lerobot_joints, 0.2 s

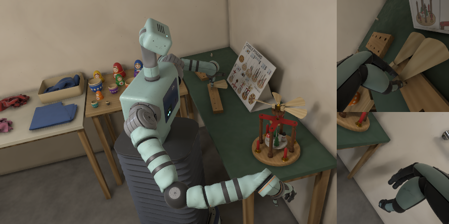R joints 45 50 -28 79 96 -76 -3, 574 -272 942, -1 0 -100, 72 70 0, 35, tips 12 15 104, 18 63 106, 4 63 105. L joints -44 56 27 108 62 -104 134, 105 657 858, -7 -3 -100, 33 -95 0, 0, tips 13 -30 104, 14 -50 105, 6 -36 57. Torso joints 297. Base. Camera 548 -1029 1897, -35 74 -57, 93 32 -16
{"right_j1.pos": 44.9, "right_j2.pos": 49.9, "right_j3.pos": -28.3, "right_j4.pos": 79.0, "right_j5.pos": 96.4, "right_j6.pos": -76.5, "right_j7.pos": -2.8, "right_grip.pos": 44, "right_thumb_x.pos": 12.5, "right_thumb_y.pos": 15.0, "right_thumb_z.pos": 104.3, "right_index_x.pos": 18.3, "right_index_y.pos": 63.1, "right_index_z.pos": 105.7, "right_middle_x.pos": 3.8, "right_middle_y.pos": 63.0, "right_middle_z.pos": 105.1, "left_j1.pos": -43.7, "left_j2.pos": 56.3, "left_j3.pos": 26.5, "left_j4.pos": 107.5, "left_j5.pos": 62.1, "left_j6.pos": -104.1, "left_j7.pos": 134.2, "left_grip.pos": 0, "left_thumb_x.pos": 13.1, "left_thumb_y.pos": -30.1, "left_thumb_z.pos": 104.2, "left_index_x.pos": 14.1, "left_index_y.pos": -49.6, "left_index_z.pos": 105.1, "left_middle_x.pos": 5.8, "left_middle_y.pos": -36.3, "left_middle_z.pos": 57.0, "t1.pos": 297.0, "forward.pos": 0.0, "left.pos": 0.0, "turn_left.pos": 0.0}

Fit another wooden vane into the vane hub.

{"right_j1.pos": 44.9, "right_j2.pos": 49.8, "right_j3.pos": -28.3, "right_j4.pos": 78.8, "right_j5.pos": 96.4, "right_j6.pos": -76.5, "right_j7.pos": -2.9, "right_grip.pos": 44, "right_thumb_x.pos": 12.5, "right_thumb_y.pos": 15.1, "right_thumb_z.pos": 104.3, "right_index_x.pos": 18.2, "right_index_y.pos": 63.1, "right_index_z.pos": 105.6, "right_middle_x.pos": 3.8, "right_middle_y.pos": 63.1, "right_middle_z.pos": 105.0, "left_j1.pos": -43.5, "left_j2.pos": 57.9, "left_j3.pos": 27.6, "left_j4.pos": 110.4, "left_j5.pos": 64.5, "left_j6.pos": -107.2, "left_j7.pos": 135.0, "left_grip.pos": 0, "left_thumb_x.pos": 14.0, "left_thumb_y.pos": -41.1, "left_thumb_z.pos": 100.3, "left_index_x.pos": 15.5, "left_index_y.pos": -38.5, "left_index_z.pos": 101.0, "left_middle_x.pos": 5.7, "left_middle_y.pos": -36.2, "left_middle_z.pos": 55.9, "t1.pos": 297.0, "forward.pos": 0.0, "left.pos": 0.0, "turn_left.pos": 0.0}
